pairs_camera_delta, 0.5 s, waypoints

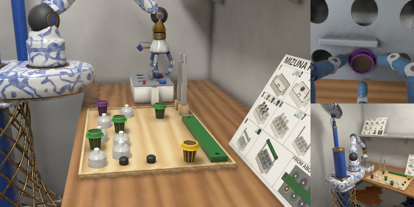R 21 -143 1542, 1 96 29, 34 -28 90, 54, tips 0 -36 147, 31 17 147, -29 17 147. Base. Camera 394, 0 -96 -28

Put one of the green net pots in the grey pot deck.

position x=-5 y=-19 z=-26 grip=+5 thumb thumb_x=+0 thumb_y=-2 thumb_z=+0 index index_x=+2 index_y=+1 index_z=+0 middle middle_x=-3 middle_y=+1 middle_z=+0
